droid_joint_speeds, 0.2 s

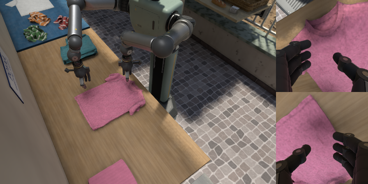R joints 107 20 -120 82 -67 22 -73, 600 -130 962, -3 5 -100, -72 -70 -2, 42, tips 0 -31 145, 23 29 147, 0 29 147, -23 29 147. L joints 106 18 -108 126 -69 4 62, 372 35 958, 1 -4 -100, 72 70 -2, 42, tips 0 31 145, 23 -29 147, 0 -29 147, -23 -29 147. Torso joints 757. Base. Camera 1013 699 1898, -48 -42 -77, -66 75 -1

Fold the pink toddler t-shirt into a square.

[-0.04, -0.37, -0.22, -0.50, 0.07, 0.15, -0.66, 0.67, 0.000, 0.000, 0.000, 0.000, 0.000, 0.000, 0.000, 0.000, 0.000, 0.000, 0.000, 0.000, -0.02, -0.36, -0.05, -0.15, 0.00, 0.04, 0.73, 0.67, 0.000, 0.000, 0.000, 0.000, 0.000, 0.000, 0.000, 0.000, 0.000, 0.000, 0.000, 0.000, 0.000, 0.000, 0.000, 0.00]
